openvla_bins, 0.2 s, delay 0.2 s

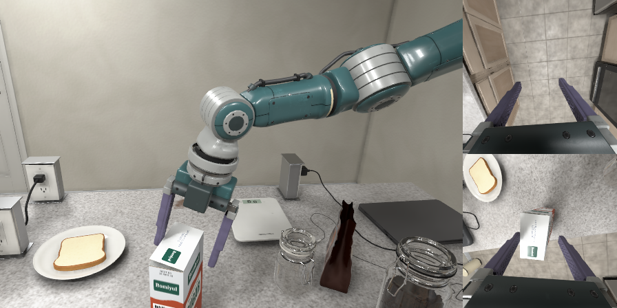R -71 148 493, -28 88 39, 94 34 -8, 80. L 110 276 -8, -4 93 36, 15 36 -92, 80. Camera 516, 4 -93 -36

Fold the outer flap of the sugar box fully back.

134 119 124 128 128 128 255 128 128 128 128 128 128 255
